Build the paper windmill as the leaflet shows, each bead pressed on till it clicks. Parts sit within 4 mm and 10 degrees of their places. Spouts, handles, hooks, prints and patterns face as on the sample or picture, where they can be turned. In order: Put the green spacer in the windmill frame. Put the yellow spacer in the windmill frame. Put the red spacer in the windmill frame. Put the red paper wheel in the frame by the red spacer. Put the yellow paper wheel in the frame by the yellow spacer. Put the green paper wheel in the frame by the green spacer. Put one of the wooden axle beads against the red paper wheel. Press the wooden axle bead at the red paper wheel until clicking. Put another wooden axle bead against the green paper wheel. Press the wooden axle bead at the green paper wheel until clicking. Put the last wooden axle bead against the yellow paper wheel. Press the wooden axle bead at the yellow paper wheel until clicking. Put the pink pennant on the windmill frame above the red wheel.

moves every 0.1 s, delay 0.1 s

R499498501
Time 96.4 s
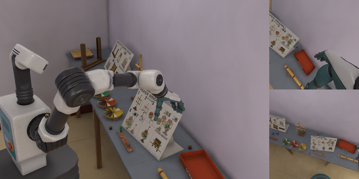C528 R534671517500600500578500563096t515488623i521606624m504606625r487607622l472604602e455605451

Rm500498500
Ri498500500m500481499r500489501l500498501
Ri496500500m500456485r500458494l502476507
Ri495500500m502444462r502436467l506446496
Rm502457456r503448447l507438468
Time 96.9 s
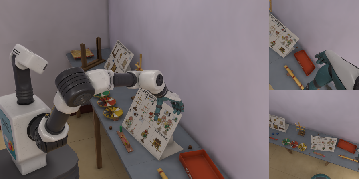C528 R534670517500600500578500563087t515488623i518605624m504574618r487579621l473591608e455605451

Ri498500500m502481468r502476454l504461454
Rm501495486r501496475l501488464
Rm500499493r500500493l500500483
Rt500501500i499499500m500500495r500500496l501500495
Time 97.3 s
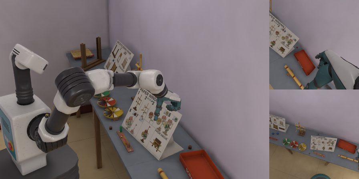C528 R534670517500600500578500563072t515488623i516605624m506543579r490540569l478539564e455605451

R499500501t500511501i499489501l501500497
R498503501t500512501r500500499
R498505501t500515501i500485501
R499506501t500513500i500487500l500500499
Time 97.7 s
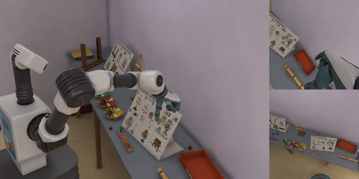C528 R534672517500600500578500563056t515498624i515595625m506544574r490540566l479539560e455605451

R499504501t500513500i500487500
Rt500513500i500488500
Rt500512500i500488500
Rt500510500i500488500
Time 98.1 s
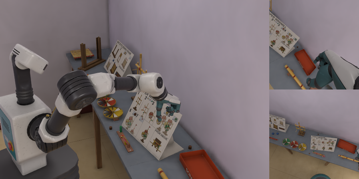C528 R534674517500600500578500563033t515514624i515579625m506544574r490540566l478539560e457606449

Rt500509500i500495500
Rt500502500i500495500
Rt500502500
Rt500503499i500495499
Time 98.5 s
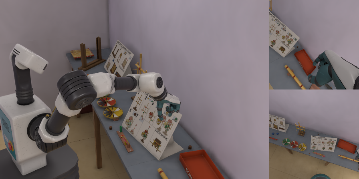C528 R534673517500600500578500563020t515522624i515570625m506544574r490540566l478539560e457606449

R498497501t501516496i502484496m500500498r500501498l500500498
Rt500506499i501493499m500500499r500500499l501500500
Rt501514497i502487497m500500497r500500497l501500498
Rt499493502i498510502m500500501r500500501l500500501
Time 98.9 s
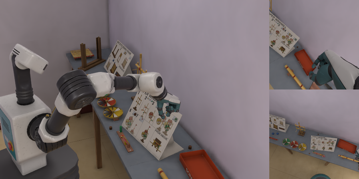C528 R534673517500600500578500563005t516532622i516559623m506543573r490540565l479539559e456606449

Rm500500502l500500501
Ri498511502m500500502
Rm500500501 B502504499
B504512498
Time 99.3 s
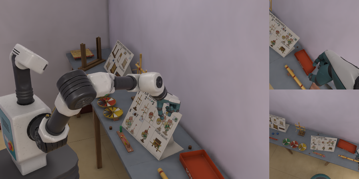C528 R534673517500600500578500563015t515526624i515568625m506544574r490540566l479539559e456606449

B507520497
B509528496
B512535495
B515542494
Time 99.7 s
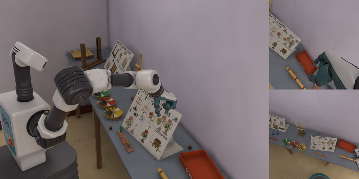C528 R531673525500600500579500562016t515525624i515568625m506543574r490540566l479539560e452605457

B518548493
B519553493
B520558492
B522562491
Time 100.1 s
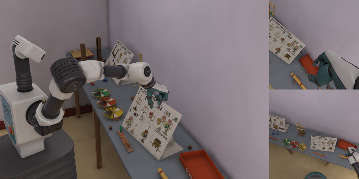C528 R524673543500600500580500560016t515525624i515568625m506543574r490540566l479539560e445606476

B524565490
B524567490
B524568490
B524569490
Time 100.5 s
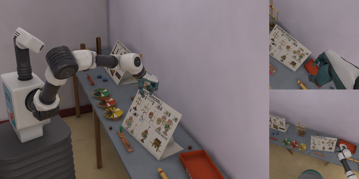C528 R515673567500600500581500558016t515525624i515568625m506543574r490540566l479539560e435606501

B524567490
B524566491
B523563491
B521559491
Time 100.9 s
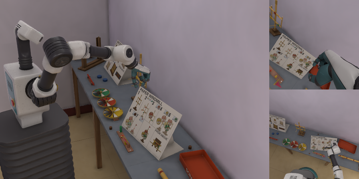C528 R507673593500600500583500556016t515525624i515568625m506543574r490540566l479539560e424606528

B519555492
R499498499 B517550493
B516544494
B514537494
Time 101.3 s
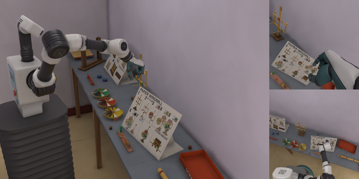C528 R501673613500600500584500554016t515525624i515568625m506543574r490540566l479539560e417606551

B511530495
B508524497
B505515498
B502507499
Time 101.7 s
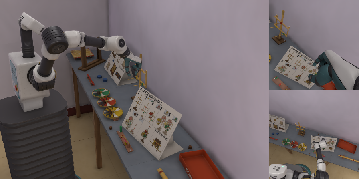C528 R498673624500600500585500553016t515525624i515568625m506543574r490540566l479539560e413607564

B501504499
B502508499
B503517498
B505526496
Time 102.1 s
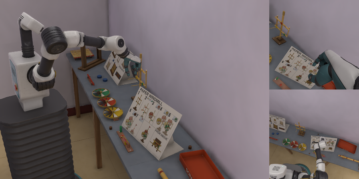C528 R497673624500600501585500552016t515525624i515568625m506543574r490540566l479539560e411607567

B507534495
B509541494
B510547493
B512553492
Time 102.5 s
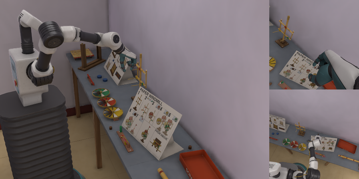C528 R491673639500600500586500551016t515525624i515568625m506543574r490540566l479539560e405605581

B512558491
B513563491
B514566490
B515567490
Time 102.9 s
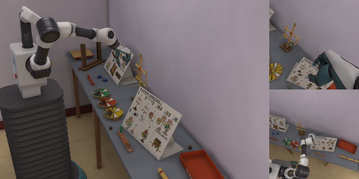C528 R482673659500600500587500549016t515525624i515568625m506543574r490540566l479539560e395606603

B515569489
B515571489
B515570490
B515569490
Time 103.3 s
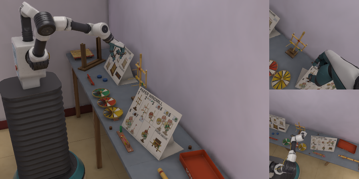C528 R473673684500600500589500546016t515525624i515568625m506543574r490540566l479539560e385606629

B514566490
B514564490
B513559491
B511554492
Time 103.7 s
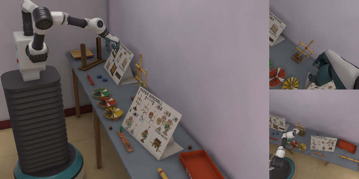C528 R465673707500600500590500543016t515525624i515568625m506543574r490540566l479539560e375606656

B510547493
B509541494
B507534495
B505527496
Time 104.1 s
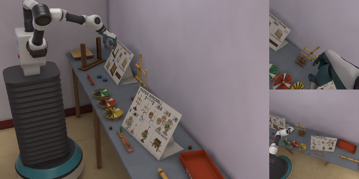C528 R460673724500600500591500541016t515525624i515568625m506543574r490540566l479539560e368607675

B504518497
B502510499
hold
hold
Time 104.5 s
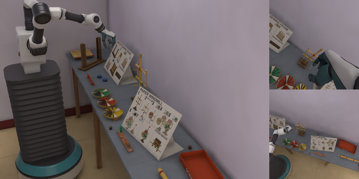C528 R458673730500600500591500541016t515525624i515568625m506543574r490540566l479539560e366607683

hold
hold
hold
hold
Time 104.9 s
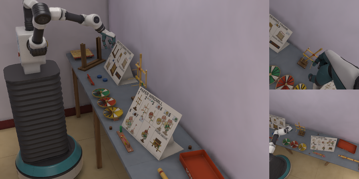C528 R458673729500600500591500541016t515525624i515568625m506543574r490540566l479539560e365606684

hold
hold
hold
R499501501
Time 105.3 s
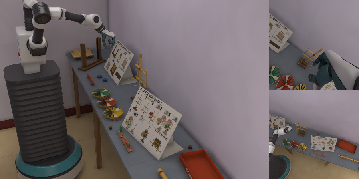C528 R458673730500600500591500541016t515525624i515568625m506543574r490540566l479539560e365606684

R499507502e502511497
R500516502e503520497
R500522502e503528496
R499519501e501527494
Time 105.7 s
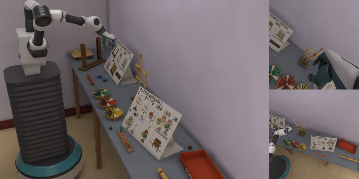C528 R458678730500600500591500541016t515525624i515568625m506543574r490540566l479539560e366610683

R498511500e500521493
hold
hold
hold
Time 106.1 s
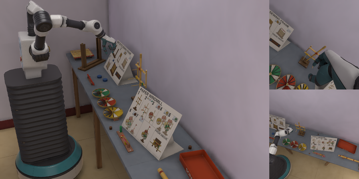C528 R458683730500600500591500541016t515525624i515568625m506543574r490540566l479539560e366617682

hold
hold
R499499501
R499498501
R501497499500500499500
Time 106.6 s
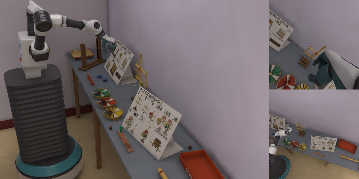C528 R458683730500600500591500541016t515525624i515568625m506543574r490540566l479539560e366617682

R506495496500499497500
R511494492499499496500
R515493488499498495500
R519492485499498493500
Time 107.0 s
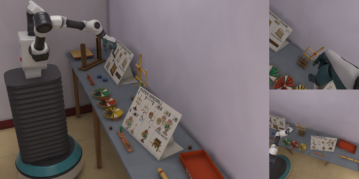C528 R460681728503600500591497542016t515525624i515568625m506543574r490540566l479539560e367619680

R523491481499498492500
R527490476498499491500
R529491470498500490500
R531493464497501488500
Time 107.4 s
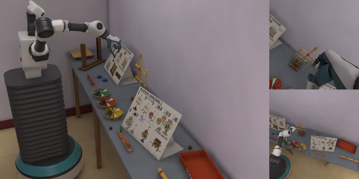C528 R470679720513599498589489544016t515525624i515568625m506543574r490540566l479539560e370625673

R533496458496502488500
R533500453495503488500
R533505448494504489500
R531511443494506489500
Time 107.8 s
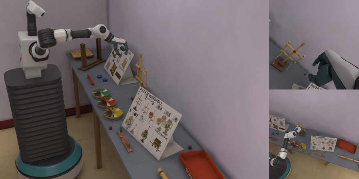C528 R484677703528596493587477543016t515525624i515568625m506543574r490540566l479539560e375639663

R528517439493507491500
R525524437492509492500
R521531436490510493500
R516539436489510495500
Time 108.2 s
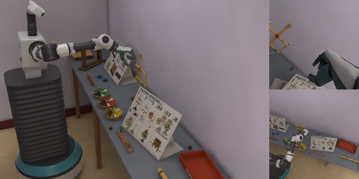C528 R496684677539590481588470537016t515525624i515568625m506543574r490540566l479539560e379658655

R511546437489510497500
R505550441489511499500
R500555445489511501500
R495557451488510503500
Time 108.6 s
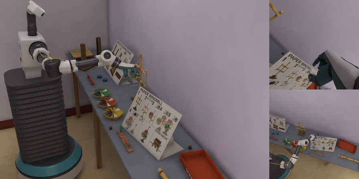C528 R502702651539585463591471529016t515525624i515568625m506543574r490540566l479539560e382681652

R490558457488509505500e501544504
R486559463489509506500e499545507
R484557469490508506500
R483553475490506507500
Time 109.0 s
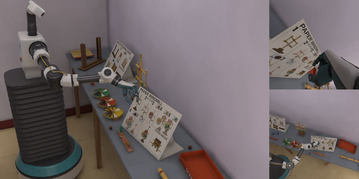C528 R499726632527580446596481520016t515525624i515568625m506543574r490540566l479539560e382699653

R483548481491505507500
R483543486492504507500
R484537490493504506500
R486530493494503505500
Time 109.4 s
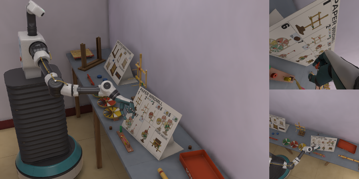C528 R492747622515575435599493515016t515525624i515568625m506543574r490540566l479539560e381712657

R489522496496502504500
R492514498497501503500
R495506499
hold
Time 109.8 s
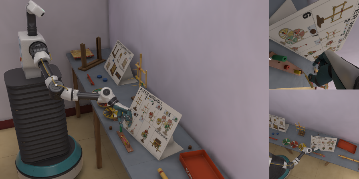C528 R488758620509571430599500512016t515525624i515568625m506543574r490540566l479539560e380719660

hold
R498498501
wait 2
R497498504
R497498509
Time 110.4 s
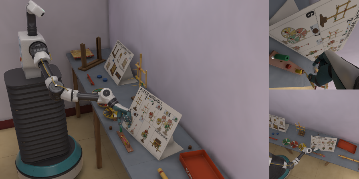C528 R487759620508571430599500512016t515525624i515568625m506543574r490540566l479539560e380720660

R498498520
R498499530
R494501537
R489504537
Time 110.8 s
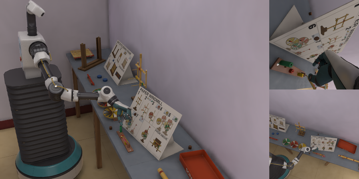C528 R487759629508571430599500512016t515525624i515568625m506543574r490540566l479539560e379721660

R482509528
R479513517
R484514507
R492512503
